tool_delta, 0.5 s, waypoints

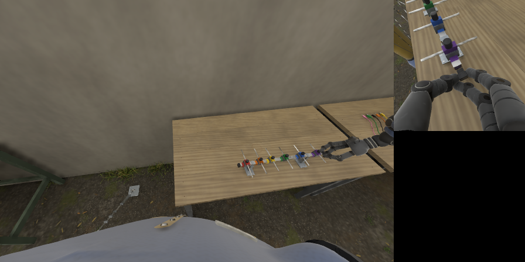R 823 747 426, -62 78 9, 32 14 94, 0, tips 0 -11 175, 15 23 180, -15 -3 173. Base. Camera 831, -1 77 64, 100 1 0

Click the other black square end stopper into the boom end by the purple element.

R498501498500500500500t500522488i500472488m500493497 B500500500
